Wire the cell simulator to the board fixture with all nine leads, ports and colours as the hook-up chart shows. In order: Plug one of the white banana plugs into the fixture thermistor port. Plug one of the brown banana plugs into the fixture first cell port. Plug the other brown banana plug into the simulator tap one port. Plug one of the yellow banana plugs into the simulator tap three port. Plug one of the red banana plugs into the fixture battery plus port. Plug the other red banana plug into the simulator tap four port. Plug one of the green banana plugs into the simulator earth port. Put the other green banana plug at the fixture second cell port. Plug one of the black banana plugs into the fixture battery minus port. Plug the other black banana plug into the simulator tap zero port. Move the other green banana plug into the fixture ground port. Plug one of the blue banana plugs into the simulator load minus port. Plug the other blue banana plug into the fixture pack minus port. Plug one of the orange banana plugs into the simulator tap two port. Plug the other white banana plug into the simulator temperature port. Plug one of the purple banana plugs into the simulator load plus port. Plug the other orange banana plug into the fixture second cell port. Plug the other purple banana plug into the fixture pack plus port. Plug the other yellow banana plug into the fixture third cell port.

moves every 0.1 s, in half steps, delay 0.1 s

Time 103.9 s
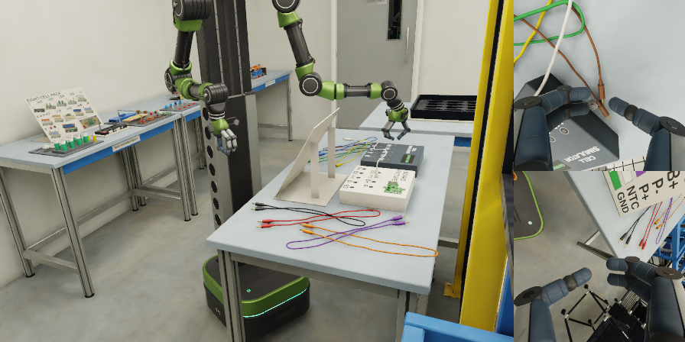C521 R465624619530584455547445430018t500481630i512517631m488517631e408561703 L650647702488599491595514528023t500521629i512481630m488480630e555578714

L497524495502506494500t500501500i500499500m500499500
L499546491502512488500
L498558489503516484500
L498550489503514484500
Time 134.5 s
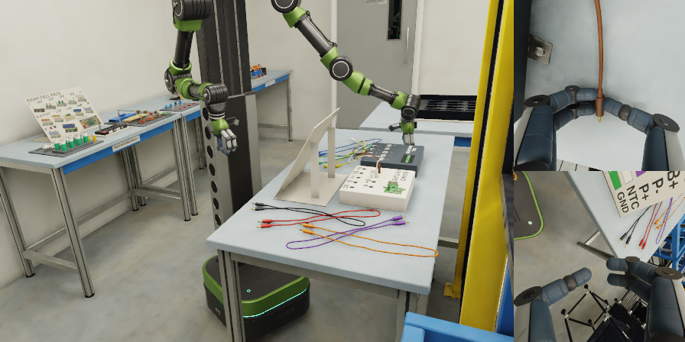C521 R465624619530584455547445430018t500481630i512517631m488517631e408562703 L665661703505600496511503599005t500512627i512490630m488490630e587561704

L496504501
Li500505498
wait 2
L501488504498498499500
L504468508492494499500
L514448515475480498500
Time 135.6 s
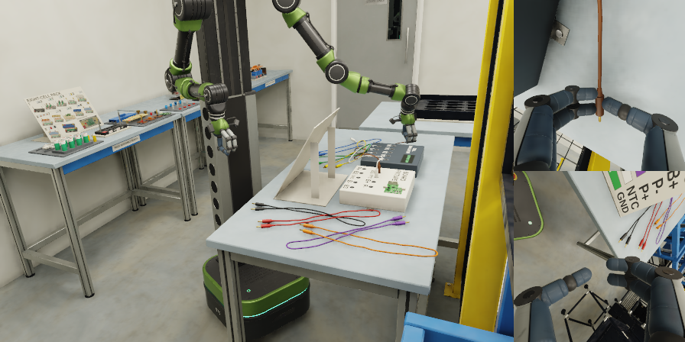C521 R465624619530584455547446430018t500481630i512517631m488517631e408561703 L668652705509597477495524597005t500512628i512489630m488490630e583565711

L521458524434450495500t500494496m500506497
L519460524432448494500t500493496i500507496
L520462522434448495500
L518464521434448495500
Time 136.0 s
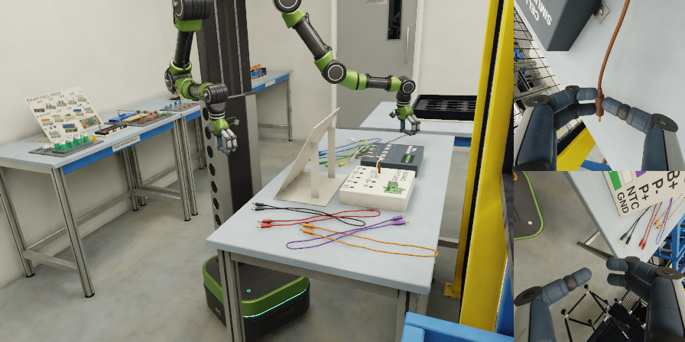C521 R465624619530584455547445430018t500481630i512517631m488517631e408561703 L672644709524581446470559575005t500512628i512490630m488490630e581567720

L518466521434448495500t500495497i500506497
L518466521432450494500t500496498i500505498m500505498
L520468522432450494500
L521466520432448494500m500504498
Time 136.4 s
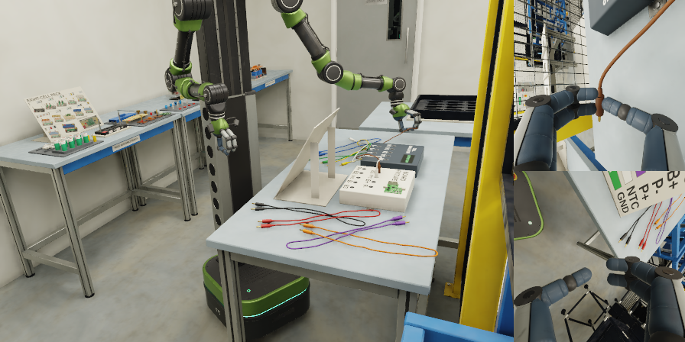C521 R465624619530584455547445430018t500481630i512517631m488517631e408562703 L676638712546555430454582534005t500512628i512490630m488490630e578568727

L521466520434448495500
L521466520434448495500
L523464518434448495500t500494497i500505497m500505497
L527462520436450495500
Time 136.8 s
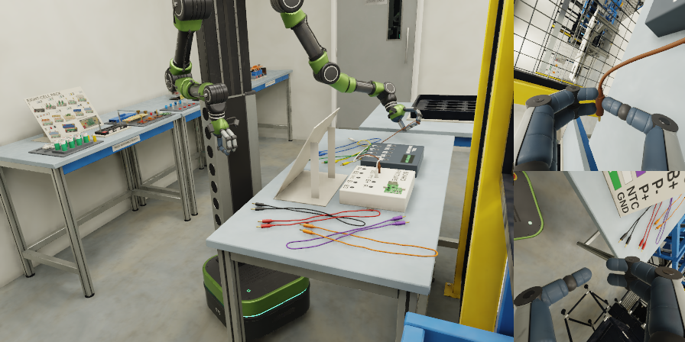C521 R465624619530584455547445430018t500481630i512517631m488517631e408562703 L681631715569525432454588485005t500512628i512490631m488490631e575569731

L529460520441454495500t500495498i500504498m500504498
L526462522449460495500i500505497m500505497
L523468518459468497500i500504498
L515476511476480496500m500504498
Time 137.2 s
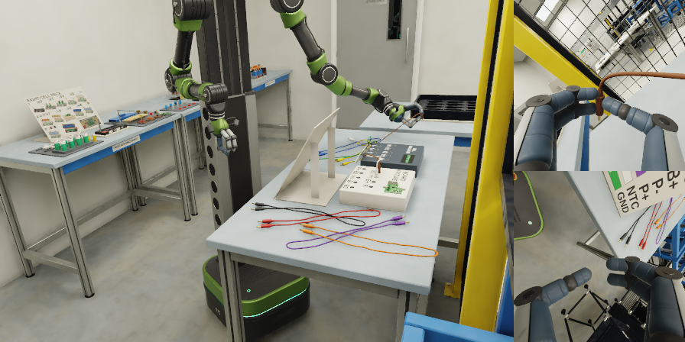C521 R465624619530584455547445430018t500481630i512517631m488517631e408561703 L687625719587501450466576444005t500512628i512490630m488490631e572570732

L505488504488492498500i500505498m500503499
L499494502496498499500
hold
Lt500496499i500506497m500501500
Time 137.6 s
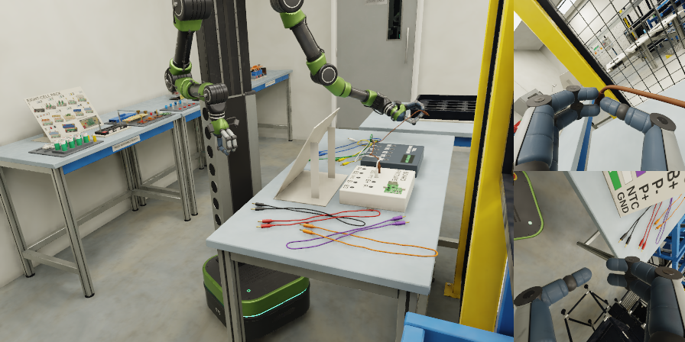C521 R465624619530584455547445431018t500481630i512517631m488517631e408561703 L689622721590495458473569433000t500510627i512491631m488495628e572570732

L498498499
hold
Lt500496498i500508495m500502499
B501497500
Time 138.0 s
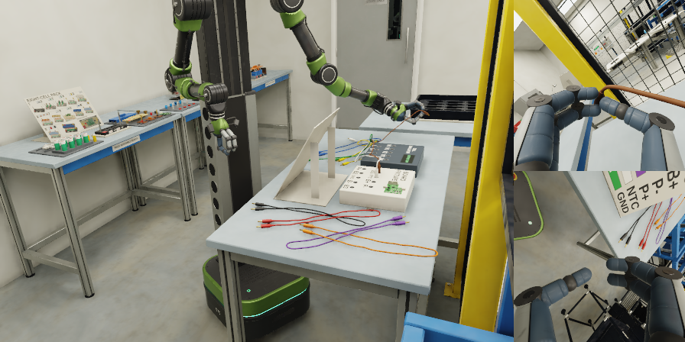C521 R465624619530584455547445430018t500481630i512517631m488517631e408561703 L689622721590495458473569433000t500509628i512490631m488496628e572570732

B503488500
B505474500
B507461500
B509451500
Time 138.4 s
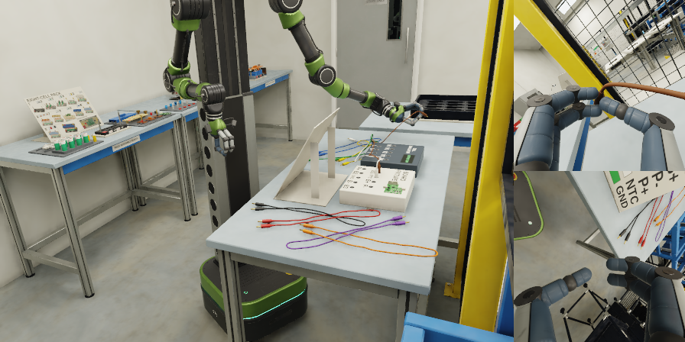C521 R461623615530584454547445431018t500481630i512517631m488517631e405561699 L685623717590495458472569433000t500509628i512490631m488497627e568571728

B511443500
B512438500
Lt500499500i500507496m500499501 B512437501
Lm500498502 B511439501
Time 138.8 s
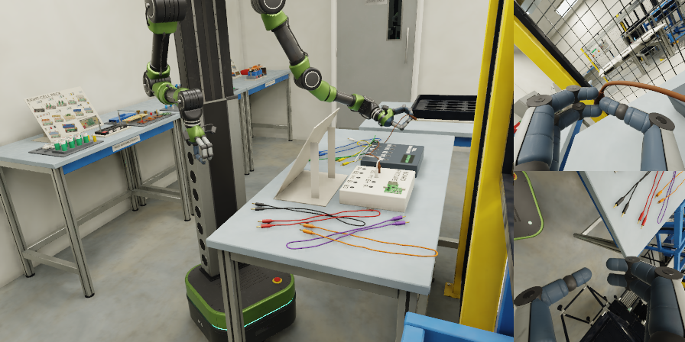C521 R442624596531584455547445430018t500481630i512517631m488517631e389561683 L666621698590495457473570433000t500509628i512490631m488497627e551571711

Li500506496 B510445500
Lt500499500 B509453500
Lt500498500i500506496 B507464500
Lt500497499i500505498 B504477500
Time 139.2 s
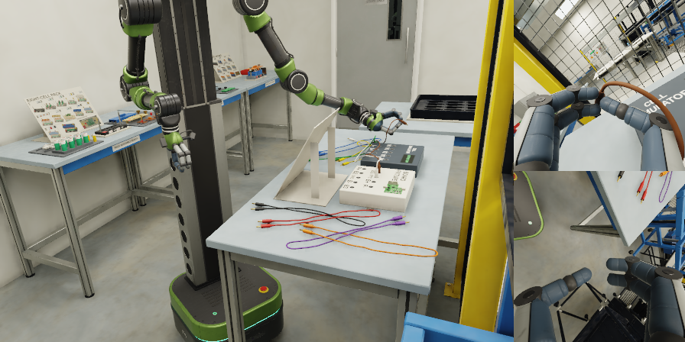C521 R426624580531584455547445430018t500481630i512517631m488517631e371562666 L650621683591495458473570433000t500510628i512491631m488495629e535570695

Li500505497m500501499 B502490500
Lt500496498i500506497
hold
L501502503m500501500
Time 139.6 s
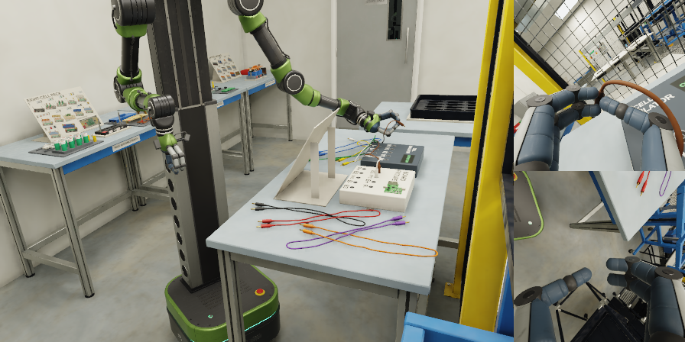C521 R424624577531584455547445431018t500481630i512517631m488517631e366562661 L647622680591495458473569433000t500509628i512490632m488496629e531570690

Lt500496498i500507496
hold
hold
hold
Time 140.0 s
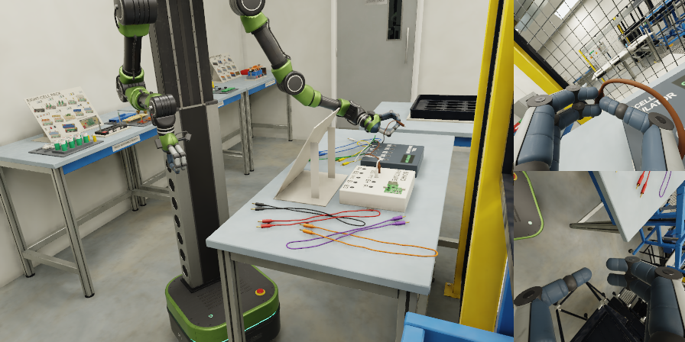C521 R424624577531584455547445431018t500481630i512517631m488517631e367561662 L647622680590495458473569433000t500509628i512490632m488497629e530571690

hold
hold
L491500490489492502500
L481502476477482507500
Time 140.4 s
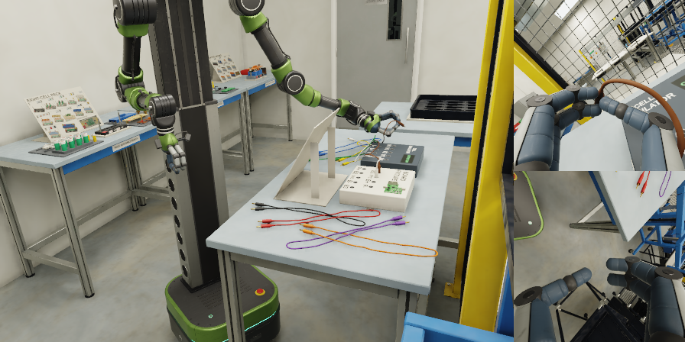C521 R424624578531584455547445431018t500481630i512517631m488517631e366561661 L647622680591495458473569433000t500509628i512490632m488497629e530570690

L470504464460470512500
L467506459448460516500
L467512459437454519500t500495498i500508496m500501500
L469518460432452519500t500494497i500509495m500502499
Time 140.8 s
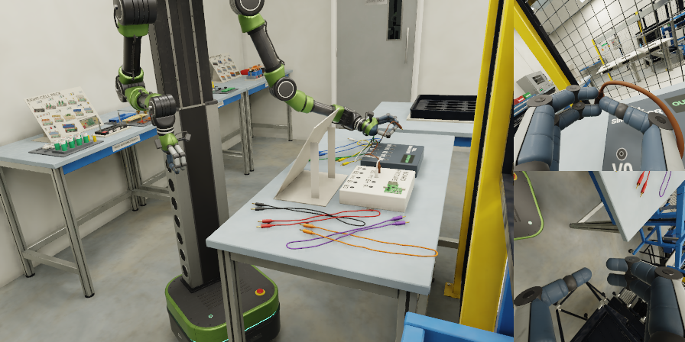C521 R424624577531584455547445431018t500481630i512517631m488517631e367562661 L644623675597494477482549415000t500509628i512490632m488497629e521575685

L474524466437454519500t500493496
L476530471444458517500t500493495i500511494m500503498
R498500499 L481536481460470512500
L487538487475482506500
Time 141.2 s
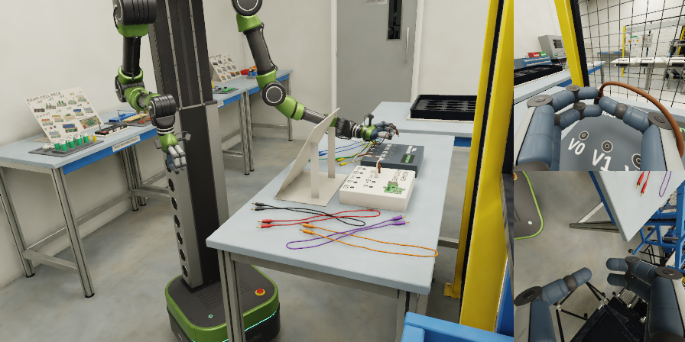C521 R424624577531584455547445431018t500481630i512517631m488517631e366561661 L640627670600502505504513401000t500508628i512490633m488498628e511578678

L493526496489492502500t500496497i500509495m500500501
Lt500498499i500507496m500498501
hold
hold
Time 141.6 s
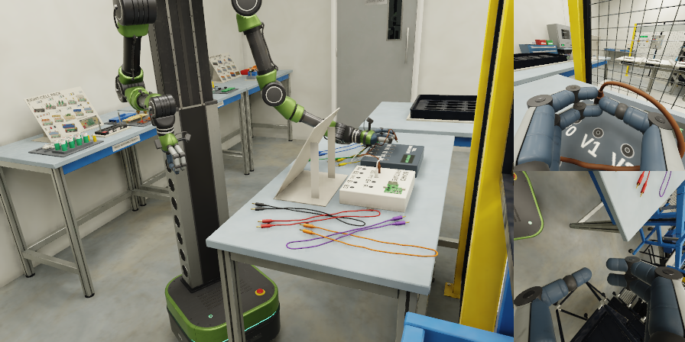C521 R424624577531584455547445431018t500481630i512517631m488517631e367562661 L638632669599504510510506401000t500508628i512490632m488497629e511578677

hold
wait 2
L490496499
L480492497t500500499i500503497m500497501
L465482497t500506501i500497498m500491502
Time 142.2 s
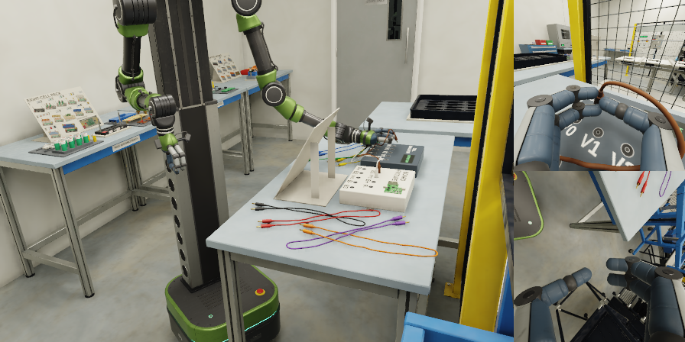C521 R424624577531584455547445431018t500481630i512517631m488517631e367562661 L638632669599504510509506401000t500508628i512490632m488497629e511578677

L455472495t500510501i500493498m500487502
L447464495t500509501i500492499m500489501
L447456495t500506501i500494500
L455456495t500504500
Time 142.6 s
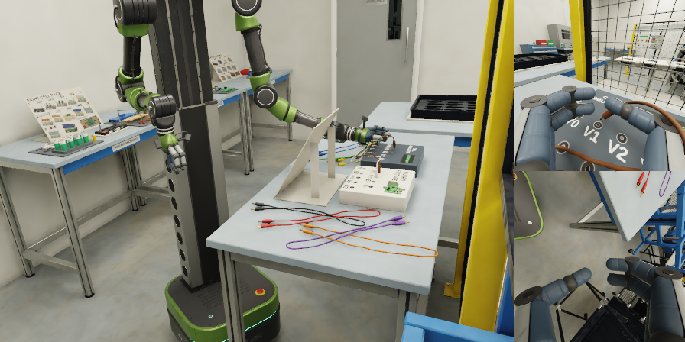C521 R424624577531584455547445431018t500481630i512517631m488517631e367562661 L632628668599505510509506401014t500517629i512485630m488486631e500580677

L465460497t500501500
L480474497
L492486499t500499500
hold
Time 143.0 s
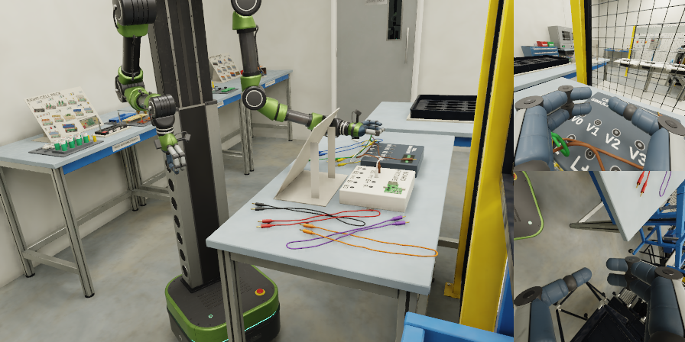C521 R424624577531584455547445431018t500481630i512517631m488517631e367562661 L625622668599505510509506401020t500520629i512482631m488483631e490581676

hold
hold
R498504499 L497504501
R498518499e500518500 L497516501e500518500
